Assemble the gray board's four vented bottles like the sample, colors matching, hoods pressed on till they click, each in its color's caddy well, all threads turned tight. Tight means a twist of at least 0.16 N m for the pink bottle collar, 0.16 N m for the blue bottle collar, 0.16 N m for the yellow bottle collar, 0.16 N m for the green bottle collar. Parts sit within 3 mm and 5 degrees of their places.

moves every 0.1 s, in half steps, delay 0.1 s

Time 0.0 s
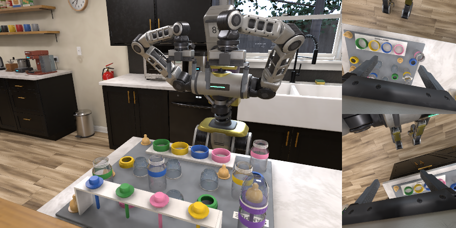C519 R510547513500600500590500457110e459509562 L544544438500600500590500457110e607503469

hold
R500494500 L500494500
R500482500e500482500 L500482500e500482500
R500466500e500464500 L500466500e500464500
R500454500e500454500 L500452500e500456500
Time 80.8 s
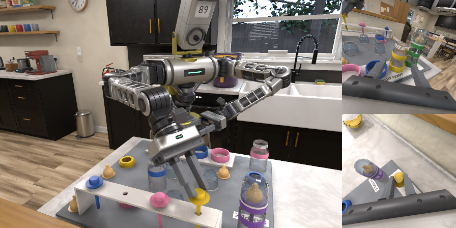C519 R512572344543573446422500438024e453536436 L519589456419517444444500583068e624547508

R499430584500454500500
R495456612502440500500
R497474626502432500500
R497484634500428500500
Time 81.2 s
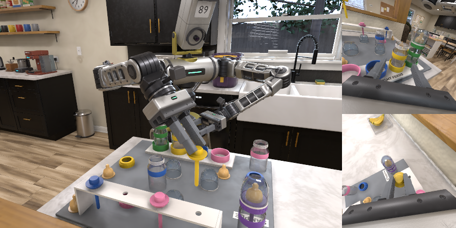C519 R512555359556573460442500418024e443532439 L519589456419517444444500583068e624547508

R495490636500428500500e448508524
R493492636502428500500e456506526
R493494636502428500500e468506520
R491498636502428500500e474508516
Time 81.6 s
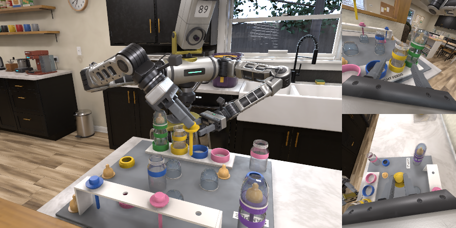C519 R511552387568573493490499401024e431534445 L519589456419517444444500583068e624547508

R489498636502426500500
R487500636502426500500
R485504636502428500500
R483506634502428500500
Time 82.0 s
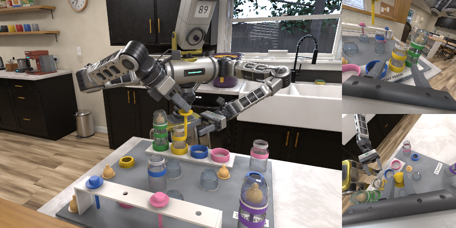C519 R509552416562573528542499409024e426535448 L519589456419517444444500583068e624547508

R483510630502430500500
R485516608502442500500
R487520580502456500500e500502500
R494514544502476500500
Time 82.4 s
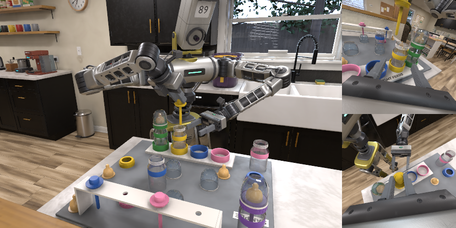C519 R506553442542573554579499439024e425537449 L519589456419517444444500583068e624547508

R498506514500492500500
R500502502500498500500
hold
hold
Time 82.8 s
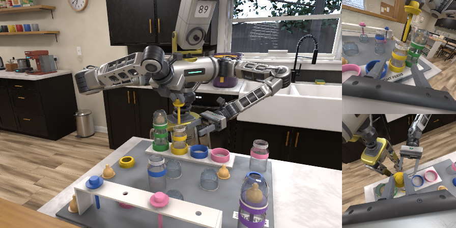C519 R505555448536573558585500448024e425537449 L519589456419517444444500583068e624547508

hold
R502530498
R502560496500502500500
R500580496
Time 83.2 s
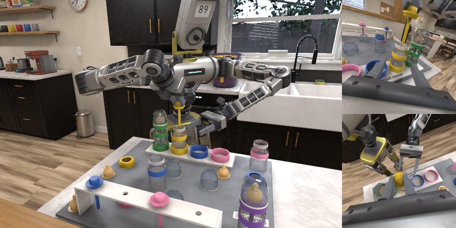C519 R505560448536573558586500448024e425538449 L519589456419517444444500583068e624547508

R500586498
R500574500
R500554500500500500513
R500528500
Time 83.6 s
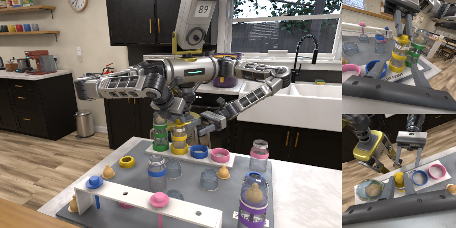C519 R505576448536573558585500448024e423543450 L519589456419517444444500583068e624547508

hold
hold
hold
hold
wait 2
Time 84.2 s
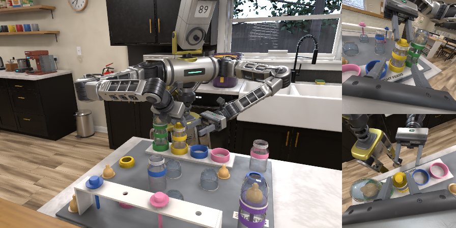C519 R505578448536573558585500448037e423544450 L519589456419517444444500583068e624547508

R500498500
hold
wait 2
R498468500
R492436496498500502512e500478498
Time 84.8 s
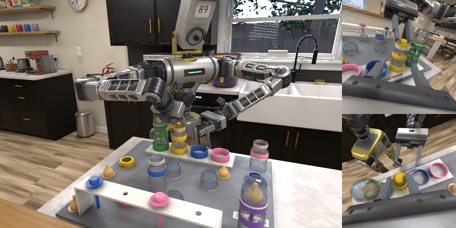C519 R505578448536573558585500448037e423544450 L519589456419517444444500583068e624547508

R468428482496498502500e494474504
R440442466494494504500
R416476453492492504500
R408510447492492506500
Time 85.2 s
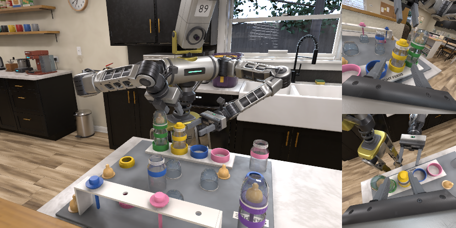C519 R499564444534575557586500449049e421539451 L519589456419517444444500583068e624547508

R406532445492492506500
R408544447490492506500
R410552449490492506500
R412556449490492506500
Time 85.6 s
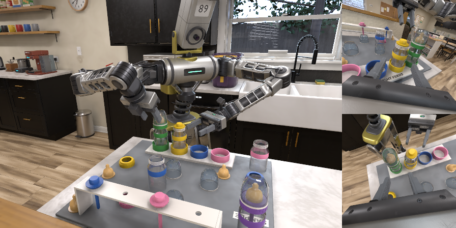C519 R479569432528580553589500454049e416540456 L519589456419517444444500583068e624547508

R414558449490492504500
R416560451490492504500
R416564453492494506500
R420564453492494506500
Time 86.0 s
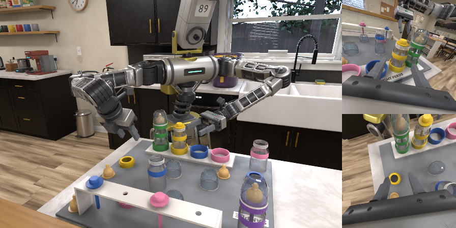C519 R460581422523584549591499459049e414542458 L519589456419517444444500583068e624547508

R430558460492494504500
R444548468492494504500
R468530482
R490510492
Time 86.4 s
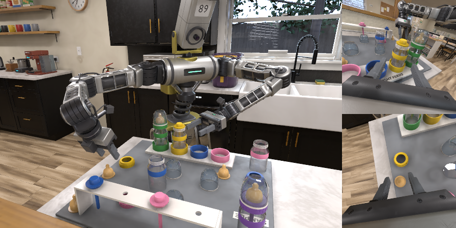C519 R445593414518587546593500463049e415544458 L519589456419517444444500583068e624547508

hold
hold
R502526500498500500500
R502552500
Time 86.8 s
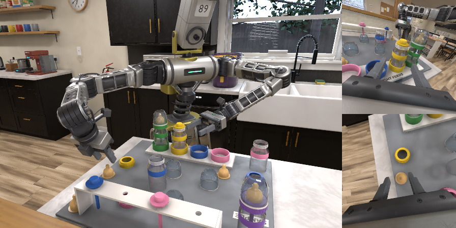C519 R444595413518587545593500463049e415544457 L519589456419517444444500583068e624547508

R502560500
R502552498
R500532498
R500512500
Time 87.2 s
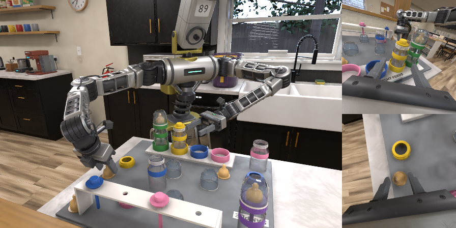C519 R444606413518588545593500463049e416546457 L519589456419517444444500583068e624547508

hold
R500500500500500500479
R500500500
hold
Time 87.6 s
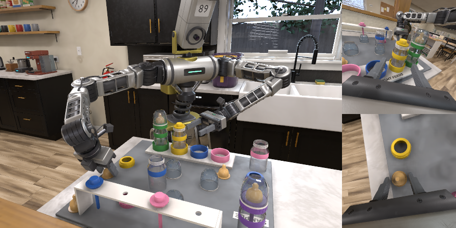C519 R444607413518588545593500463047e416547457 L519589456419517444444500583068e624547508

hold
hold
hold
R512470508
R528440516
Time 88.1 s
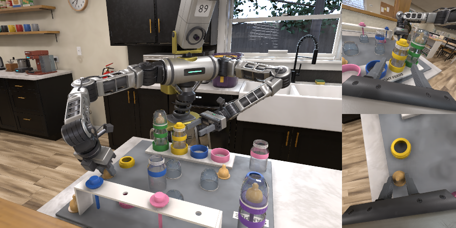C519 R444607413518588545593500463031e416547457 L519589456419517444444500583068e624547508

R550424528
R564422536
R574424542
R578430545
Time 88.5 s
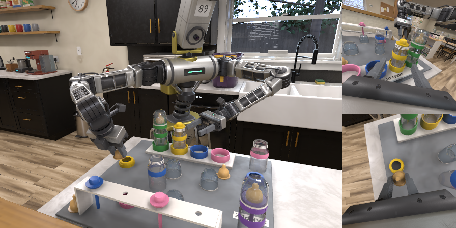C519 R455591419517588544593500463031e414544459 L519589456419517444444500583068e624547508

R580434547
R582436547
R582442549
R584446551e522490476
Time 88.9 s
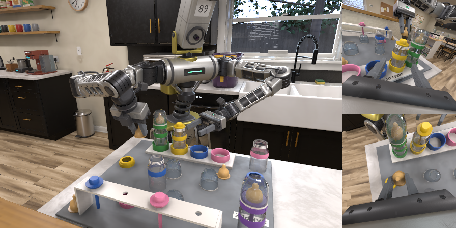C519 R473577429517588544593500463031e415542458 L519589456419517444444500583068e624547508

R588450551e528486470
R590456553
R594470553
R592486553
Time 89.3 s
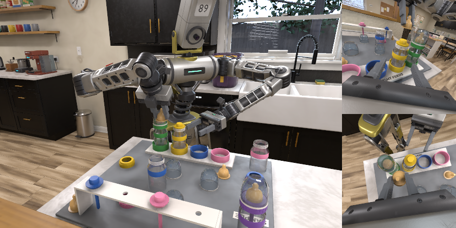C519 R492567440517588544593500463031e421540451 L519589456419517444444500583068e624547508

R570518540
R544544526
R520536512
R506514502
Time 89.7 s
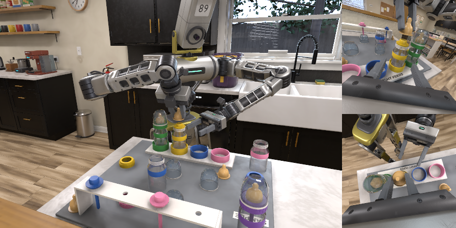C519 R505571448517588545593500463031e429541446 L519589456419517444444500583068e624547508

hold
hold
hold
hold
R498512498
